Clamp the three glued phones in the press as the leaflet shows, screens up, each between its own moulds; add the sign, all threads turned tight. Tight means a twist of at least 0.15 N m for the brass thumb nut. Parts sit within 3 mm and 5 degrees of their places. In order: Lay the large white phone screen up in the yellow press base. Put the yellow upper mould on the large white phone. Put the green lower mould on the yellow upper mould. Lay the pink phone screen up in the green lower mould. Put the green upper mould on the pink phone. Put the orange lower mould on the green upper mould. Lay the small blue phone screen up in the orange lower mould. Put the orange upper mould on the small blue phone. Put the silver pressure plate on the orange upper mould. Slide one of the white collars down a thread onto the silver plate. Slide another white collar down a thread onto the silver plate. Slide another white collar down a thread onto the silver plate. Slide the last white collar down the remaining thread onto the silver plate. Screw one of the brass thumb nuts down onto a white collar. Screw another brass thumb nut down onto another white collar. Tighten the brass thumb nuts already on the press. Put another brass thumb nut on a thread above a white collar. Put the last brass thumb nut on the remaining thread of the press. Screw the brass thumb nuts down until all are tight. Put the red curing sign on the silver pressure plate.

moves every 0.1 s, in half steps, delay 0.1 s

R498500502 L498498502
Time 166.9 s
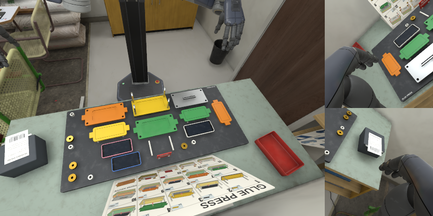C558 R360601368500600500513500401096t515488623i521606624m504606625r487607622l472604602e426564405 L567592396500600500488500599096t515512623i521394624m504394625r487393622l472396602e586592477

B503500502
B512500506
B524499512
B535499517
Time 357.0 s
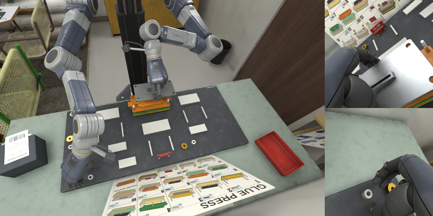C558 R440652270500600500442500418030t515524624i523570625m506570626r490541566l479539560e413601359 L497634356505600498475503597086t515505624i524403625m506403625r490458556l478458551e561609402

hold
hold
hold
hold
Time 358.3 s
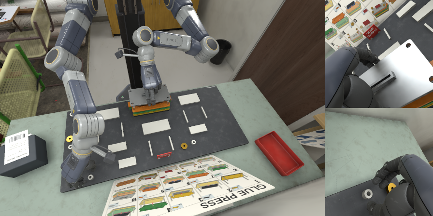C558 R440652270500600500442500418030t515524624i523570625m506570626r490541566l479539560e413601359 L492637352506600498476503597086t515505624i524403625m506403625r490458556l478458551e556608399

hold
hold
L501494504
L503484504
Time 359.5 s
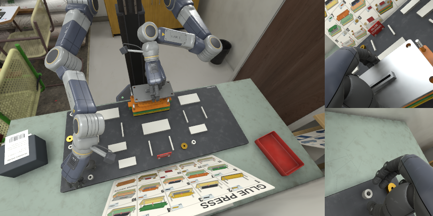C558 R440652270500600500442500418030t515524624i523570625m506570626r490541566l479539560e413601359 L496635356506600497475504597086t515505624i524404625m506403625r490458556l478458551e560608401

L491498493
L484500484
L481502482
L484504488
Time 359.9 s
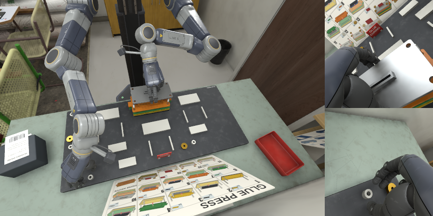C558 R440652270500600500442500418030t515524624i523570625m506570626r490541566l479539560e413601359 L494635353506600498475504597086t515505624i524404625m506403625r490458556l478458551e558608400

L491506495
L498508500
L502508502
L503508504
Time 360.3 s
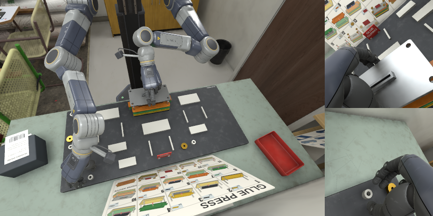C558 R440652270500600500442500418030t515524624i523570625m506570626r490541566l479539560e413601359 L492637352506600498475504597086t515505624i524404625m506403625r490458556l478458551e556608399

hold
hold
L502494502
L503484504t502471501i500516501m499514500r500499500
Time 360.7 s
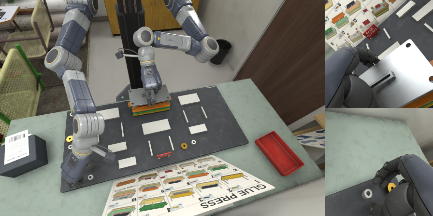C558 R440652270500600500442500418030t515524624i523570625m506570626r490541566l479539560e413601359 L493637352506600498475504597086t515505624i524404625m506403625r490458556l478458551e556609399

L507482509498500500500
L513486518
L517492522e520496511
L517496522
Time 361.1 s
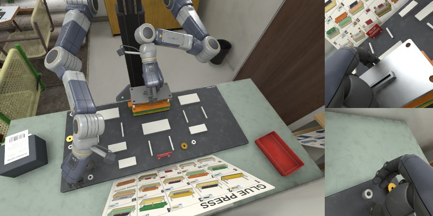C558 R440652270500600500442500418030t515524624i523570625m506570626r490541566l479539560e413601359 L495635354506600497475504597086t516505624i524404625m506403625r490457556l478458551e557608400

L512496514
hold
hold
hold
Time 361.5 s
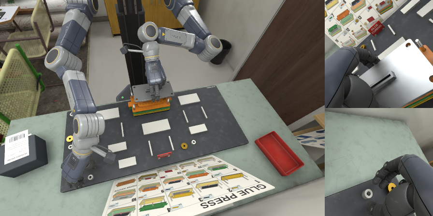C558 R440652270500600500442500418030t515524624i523570625m506570626r490541566l479539560e413601359 L497635356506600497475504597086t516505624i524404625m506403625r490457556l478458551e560608401

L491498493
L484500484500500498500
L483502482t500471501
L486504488
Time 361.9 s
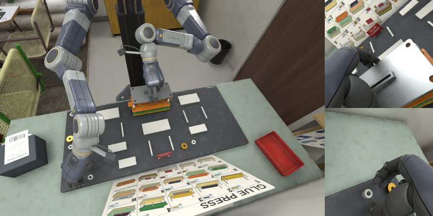C558 R440652270500600500442500418030t515524624i523570625m506570626r490541566l479539560e413601359 L494635354506600497476504597086t516505624i524404625m506403625r490457556l478458551e558608400

L493506495498502500500
L498508500
L500506502
L500506502
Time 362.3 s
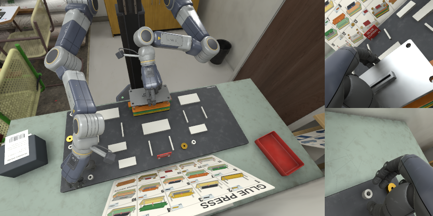C558 R440652270500600500442500418030t515524624i523570625m506570626r490541566l479539560e413601359 L493637352506600497476505597086t515505624i524404625m506403625r490457556l478458551e556608399

L500508502
hold
hold
L501496504500500500500
L501494504
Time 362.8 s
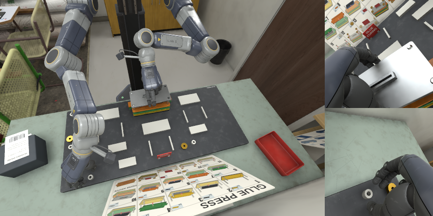C558 R440652270500600500442500418030t515524624i523570625m506570626r490541566l479539560e413601359 L493639352507600497476505597086t515505624i524404625m506403625r490457556l478458551e557609400

L500484502
L501474504
L508476511499500504500
L514484516497498508500e524502515
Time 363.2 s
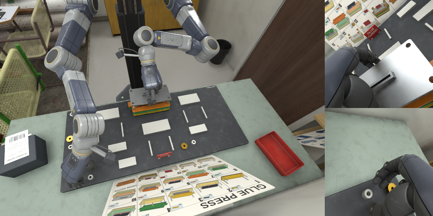C558 R440652270500600500442500418030t515524624i523570625m506570626r490541566l479539560e413601359 L493636352507600497476504597086t515505624i524404625m506403625r490457556l478458551e556608399

L519494520497498510500e527508522
L521496519497498508500e528512526
L512498514e519512518
L503498508500500502500e505504505
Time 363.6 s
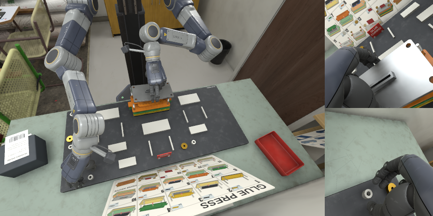C558 R440652270500600500442500418030t515524624i523570625m506570626r490541566l479539560e413601359 L497634355500600495475505597086t515505624i524404625m506403625r490457556l478458551e562610404

Le502498500
hold
L498496500
L493498495501500494500
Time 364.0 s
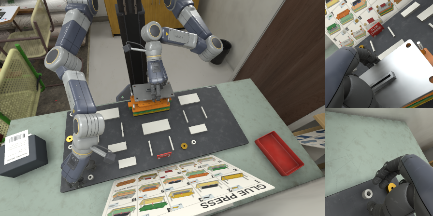C558 R440652270500600500442500418030t515524624i523570625m506570626r490541566l479539560e413601359 L497634356499600495475504597086t515505624i524404625m506403625r490457556l478458551e562610404

L484498488503500490500
L480498485504500487500
L482500484505500489500
L489502491501500494500
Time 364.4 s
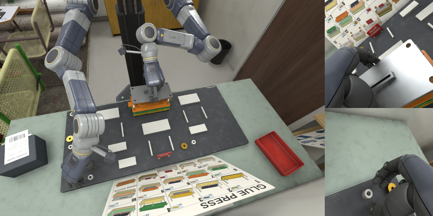C558 R440652270500600500442500418030t515524624i523570625m506570626r490541566l479539560e413601359 L494635353506600497475504597086t515505624i524404625m506403625r490457556l478458551e557608399

L496506499
L499506504
L501506504500500500500
L500506502500500502500
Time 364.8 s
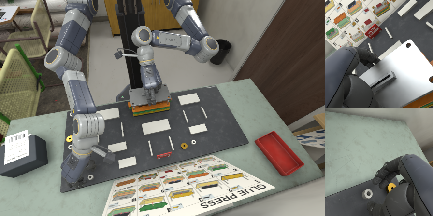C558 R440652270500600500442500418030t515524624i523570625m506570626r490541566l479539560e413601359 L493636352509600498475504597086t515505624i524404625m506403625r490457556l478458551e555607398

L500506502499500504500
L500502502499500504500
hold
hold
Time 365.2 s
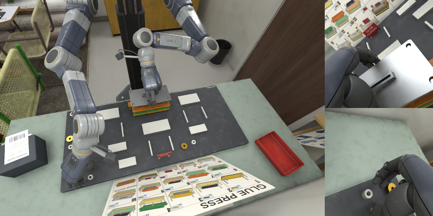C558 R440652270500600500442500418030t515524624i523570625m506570626r490541566l479539560e413601359 L493638352506600498475504597086t515505624i524404625m506403625r490457556l478458551e556609399

L501512504
L501524504498500500500t502472501i498516501m500514499
L500524502
L500516502498500502500e507504507
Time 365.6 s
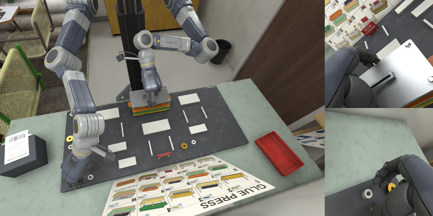C558 R440652270500600500442500418030t515524624i523570625m506570626r490541566l479539560e413601359 L493641352506600498475504597086t515505624i524404625m506403625r490457556l478458551e556611400

L500512502
L501514504
L501514504
hold
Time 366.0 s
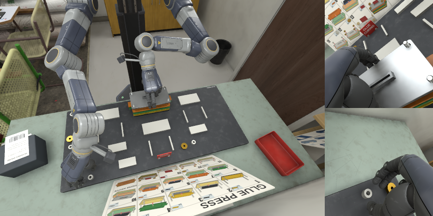C558 R440652270500600500442500418030t515524624i523570625m506570626r490541566l479539560e413601359 L493643352505600496475505597086t515505624i523404625m506404625r490457556l478458551e557611401

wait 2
L501508504
L501502504
L501498504
L501494504
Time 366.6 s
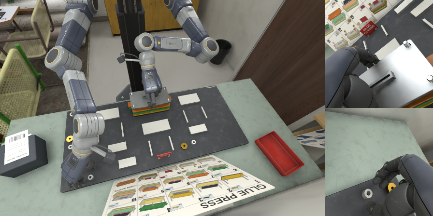C558 R440652270500600500442500418030t515524624i523570625m506570626r490541566l479539560e414601359 L493643352505600496475505597086t515505624i523404625m506404625r490457556l478458551e557611401

L501492504
hold
hold
hold
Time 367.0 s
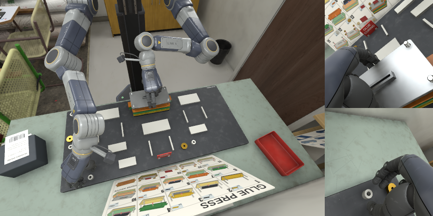C558 R440652270500600500442500418030t515524624i523570625m506570626r490541566l479539560e413601359 L493642352505600497475504597086t516505624i523404625m506404625r490457556l478458551e557611401

hold
hold
hold
L502496502t500471501i500515501m500513500
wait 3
L498498502500502498500
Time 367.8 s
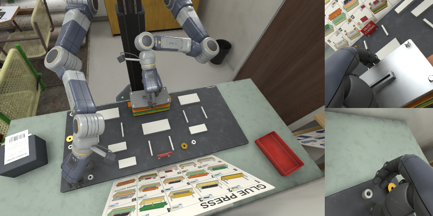C558 R440652270500600500442500418030t515524624i523570625m506570626r490541566l479539560e413601359 L493642352505600497475504597086t515505624i524404625m506404625r490457556l478458551e557611401

L499498504
L501500504498500498500
L500502502
L500502502
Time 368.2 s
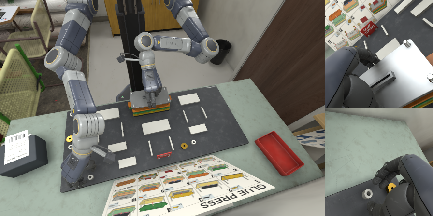C558 R440652270500600500442500418030t515524624i523570625m506570626r490541566l479539560e413601359 L493643352506600496476505597086t515505624i524404625m506403625r490457556l478458551e557611401

L500500502
L500502502
L500502502
hold
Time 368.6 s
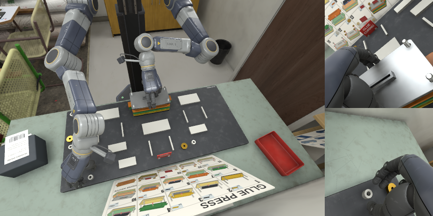C558 R440652270500600500442500418030t515524624i523570625m506570626r490541566l479539560e413601359 L493644352506600496476505597086t515505624i524404625m506404625r490457556l478458551e557611401

L501498504
hold
hold
L500502502
L500506502
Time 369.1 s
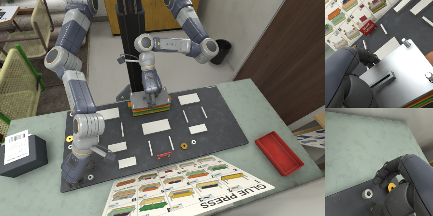C558 R440652270500600500442500418030t515524624i523570625m506570626r490541566l479539560e413601359 L493644352506600496476505597086t515505624i524404625m506403625r490457556l478458551e557612401

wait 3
L500498502t500486502i499508501m500507500
Lt501500500i500501500m500501500
Lt500501500i500498500m500498500
Lt500502500i500497500m500497500
Lt500502500i500496500m500496500
Lt500504499i500496500m500494500r500501502l500501501
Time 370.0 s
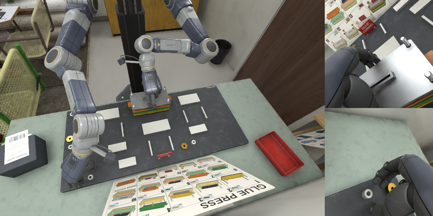C558 R440652270500600500442500418030t515524624i523570625m506570626r490541566l479539560e413601359 L493645352506600496476505597092t515508624i524401625m506401625r490457556l478458551e557612402

Li500498501r500500504l501503503
Lt500501500i500498500r500501504l500501504
Lr500502506l500501503
Li500499500l501501505
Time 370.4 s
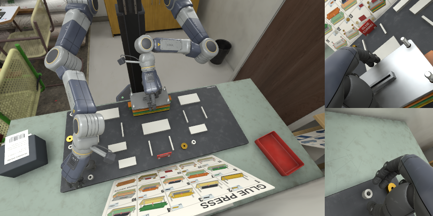C558 R440652270500600500442500418030t515524624i523570625m506570626r490541566l479539560e413601359 L493645352506600496476505597096t515512623i524397625m506396625r490458559l478460554e557612402

Lr499500503
Lr500500502l501500504
Lr500500502
Ll500500501
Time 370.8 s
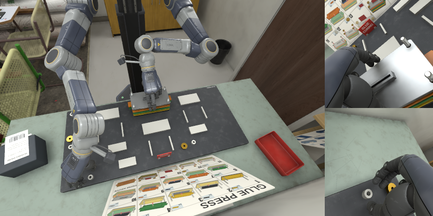C558 R440652270500600500442500418030t515524624i523570625m506570626r490541566l479539560e413601359 L493645352506600496476505597096t515511623i524396625m506396625r490459565l479461559e557612402

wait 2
L504472499500498500500t500493501i500508501m500508500
L511446492500494500500t500489501i500512501m500512500e500472484
L533444473500490502500t500491501i500511500m500512500e511468490
L554456452502488502500t500503500i500509499m500512500e522474501
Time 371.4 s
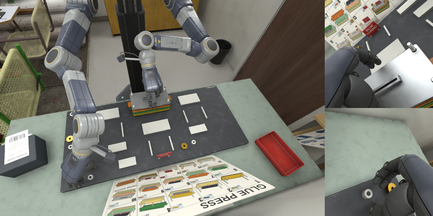C558 R440652270500600500442500418030t515524624i523570625m506570626r490541566l479539560e413601359 L494639351506600496474505596086t515505625i524404626m506403625r490459566l479461560e557609400

L568478438503488504500i500509500m500512500e528484510
L573498433501486504500i500511500m500512500e526492515
L577512433500486502500i500511500m500512500e522498515
L575518433498486502500t500501500i500511500m500512500e514502512
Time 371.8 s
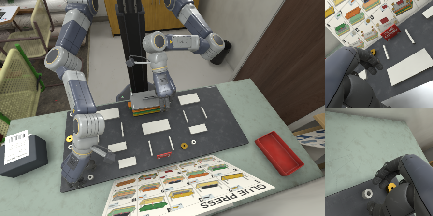C558 R440652270500600500442500418030t515524624i523570625m506570626r490541566l479539560e413601359 L508634338504600498464503593074t515507624i524417626m506418625r490459566l479461560e562605402

L573524433498486502500t500497501i500501500m500501500e509504509
L574532435500486502500t500486502i499503499m500502499r500500499l500500499e503502504
L572536435500486502500t500494500i500505500m500503500r500501500l501500500e498500498
L570538436498486502500t500493499i500505500m500505500l501500500
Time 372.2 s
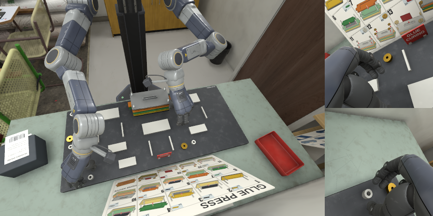C558 R440652270500600500442500418030t515524624i523570625m506570626r490541566l479539560e413601359 L525640323503600500454501589062t515503626i524425625m506426625r490459565l479461559e565605404

L564538441498486502500t500496498i500504500r500500501
L556538450498488502500t500492499
L541534464498490502500t500489500i500501500
L527526476498494500500t500487500
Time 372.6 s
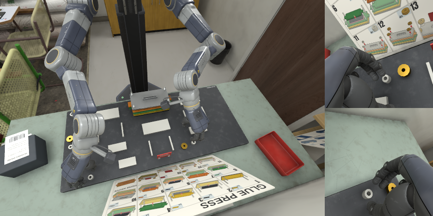C558 R440652270500600500442500418030t515524624i523570625m506570626r490541566l479539560e413601359 L539648310500600500445500584048t515494624i524431625m506431625r490460566l479461559e562606402

L512514488t500487500
Lt500494499i500503499m500503499
Lt500487497i499507498m500507497r500500497l500500498
L499498504500498500500t500499500i500499500m500499500r499500500l499500500
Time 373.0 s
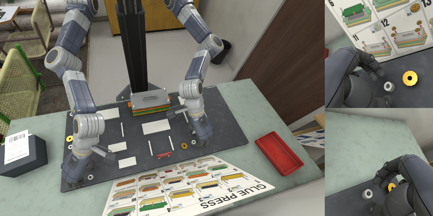C558 R440652270500600500442500418030t515524624i523570625m506570626r490541566l479539560e413601359 L543652306500600500443500582033t516479624i524432625m506431625r490460566l479461559e561606401

Lt500493499i500501500m500501500r500500499l500500499
Lt499502501i501496501m500496502r500500502l500500501
Lt500498500i500501500m500501500r500500501
Lt500502501i500497501m500497501
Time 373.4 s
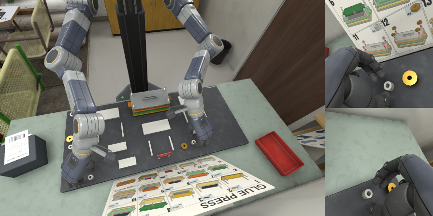C558 R440652270500600500442500418030t515524624i523570625m506570626r490541566l479539560e413601359 L543652306500600500442500582026t515474623i524433625m506433625r490460566l479461559e560606401

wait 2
R500510502t500504500i500496500m500494499 L500512500t500496500i500506500m500505500
R502524500 L500524498t500495500
R502530498t500504500i500496500m500494499 L500528498i500507500m500506500
R502526500t500504500i500496500m500495500 L502526500t500496500i500506500m500505500
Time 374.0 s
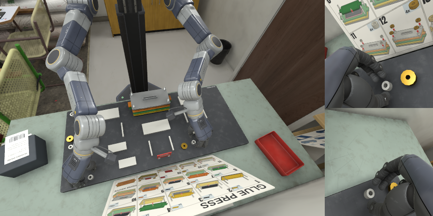C558 R441654269500600500442500418024t515527624i523567625m506565625r490541566l479539560e414602359 L543655306500600500442500582022t515472624i524435626m506435625r490460566l479461559e560607401

R502514502i500496500 L500516502t500497500i500506500m500505500
R501502504t500503500i500496500m500496500 Lt500497501i500507500m500506500e500494498
Rt500504500i500496500m500495500 Lt500496500i500507499m500506499
Ri500496500 Lt500501500m500501500
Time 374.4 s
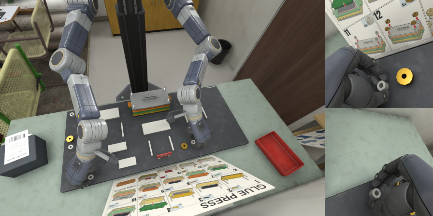C558 R441658269500600500442500418015t515531624i523562625m506560625r490541566l479539560e416602360 L543658305500600500442500582012t515469625i524442626m506441626r490460566l479461559e559608401

Rt500499500i500495500m500495500 Lt500494498i499503499m500501499
Rt500502499i500499499m500499499 Lt501489496i499503498m500503498r500500497l500499498
Rt500508498i500498499m500498499r500500498l500500498 Lt501487496i499504498m500504498l501500497
Rt501513497i499498499m500497498r500500497 Lt501491498r500500497l501500497
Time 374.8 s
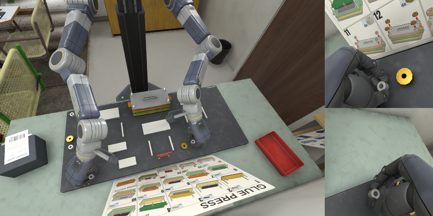C558 R441658269500600500442500418012t515531624i524558625m506556625r490541566l479539560e416602360 L543658305500600500442500582010t515468624i524444626m507442625r490460565l479461559e559608401

Rt501512497i499496499r500500497l501500497 Lt501493498r500500497l501499498
Ri499494498m499494497r500500497 L500498502t501492498m499504498r500500497l501500498
Rr500500497l501501497 Lr500500497l500500498
Rr500500497 Lr500500497l500500498
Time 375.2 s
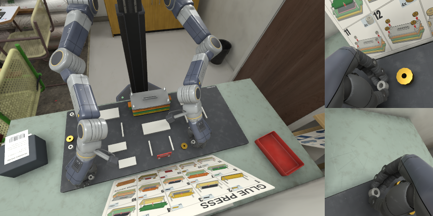C558 R441658269500600500442500418009t516534624i524560625m506557625r490541563l479539557e416603360 L543658306500600500442500582009t515467624i524444626m507442625r490460561l479460555e559608401

Rr500500497l500500498 Lt501491498l500500498
R501494504r500500497l500500498 L500494502r500499498l500499498
R501482504500498500500 L501484504500502500500i498506498r500499498l500499498
R501468510500494500500r500501498l500501498 L497470508500506500500
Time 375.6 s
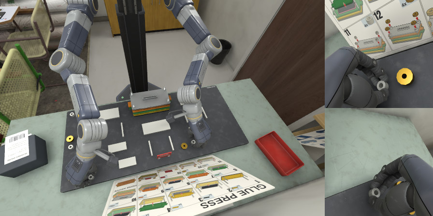C558 R441658269500600500442500418009t516534624i524559625m506557625r490540559l479540554e416602360 L543658305500600500442500582009t515467624i524444626m506442625r490460558l479460553e559608401

R509460533500482500500 L487462522500516500500t502490497r500499499l500499499
R518460556500470500500 L477458538500526500500m500504498
R522464570500464500500t500510497m500495498r499501499l500501499 L471460551500532500500r500499499
R525468575500462500500e439518523 L467460555500534500500t501489497i499507498r499499499
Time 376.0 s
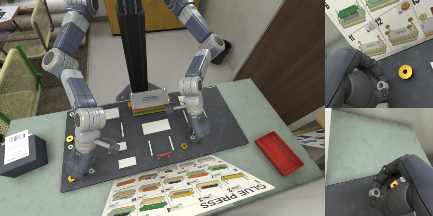C558 R443650275500600500454500411009t516534624i524559625m506557625r490541557l479541552e406605361 L541651310500600500452500588009t515467624i524444626m506442625r490459557l478459551e564607404

R527472577500462500500e444514522 L467462555500534500500r499498499
R527476577502462500500r500501499e455514522 L467464553500536500500e530496528
R527478579502462500500e463514521 L465466555502536500500m500505498e528494526
R527478579502462500500e467512521 L465466555502534500500e523494523
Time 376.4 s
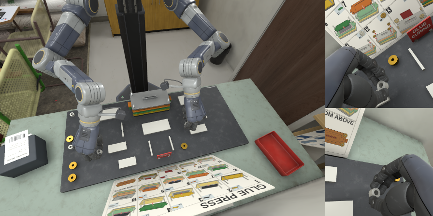C558 R449644291500600499481499402009t516534624i524559625m506557625r490542556l478542551e393609367 L533642321500600499477501597008t515467624i525444626m506442625r490457556l478458551e571608411

R527480579502462500500e471512520 L466468557500534502500e521496523
R527480579502462500500e474510520 L466468557500536502500
R527480579502462500500e476508517 L466470557502536500500
R527482579500462500500e480506515 L466472557502534500500
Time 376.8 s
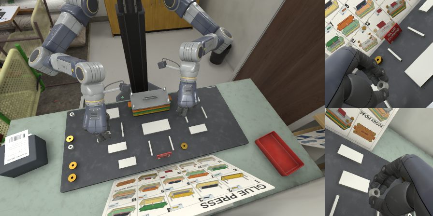C558 R455640309500600500509500400009t516534624i524559625m506557625r490543556l478542551e386612372 L525635334500600499504501600008t515467624i525444626m506442625r490457556l478458551e577607417

R527484577500462500500e484502512 L465478555500532502500
R527482577502464500500 L468488549500528500500
R527482579502464500500 L479500535500520500500
R527484579500462500500 L487508522502514502500
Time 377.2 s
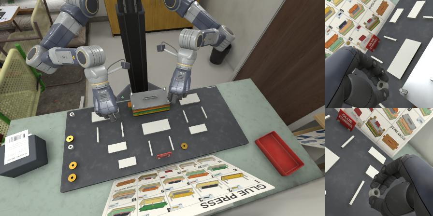C558 R461636326500600500537500407009t516534624i524559625m506557625r490543556l478542551e381613375 L518631345500600499528501596008t515467624i525444626m506442625r490457556l478458551e579607421

R527486579500462500500 L493506511
R527486577502464500500e494494501 L499502504500502500500
R524488573502466500500
R522492568500468500500
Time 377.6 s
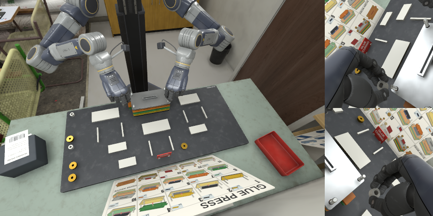C558 R467632343500600500562500421009t516534624i524559625m506557625r490543556l478542551e379613377 L516632348500600500534500594008t515467624i525444626m506442625r490457556l478458551e580608423

R517498552502474500500
R513502535502484500500
R506500517500492500500
R501500506
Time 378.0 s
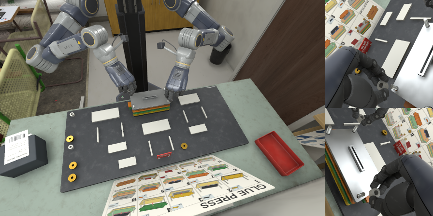C558 R470632354500600500576500435009t516534624i524559625m506557625r490543556l478542551e379614377 L516632348500600500534500594008t515467624i525444626m506442625r490457556l478458551e580608423

hold
hold
R503508508 L493510505t502489497i498507497m500504499
R506518513 L487520508
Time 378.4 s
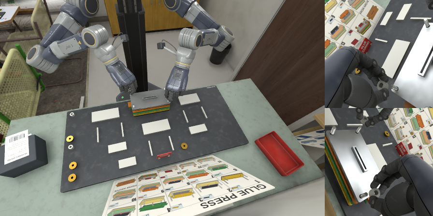C558 R471632355500600500576500435009t516534624i524559625m506557625r490543556l478542551e379614377 L516632348500600500534500594008t515467624i525444626m506442625r490457556l478458551e580608423

R504520512 L489520508
R501516506 L497516505
R500508502 L498510502
L500502502
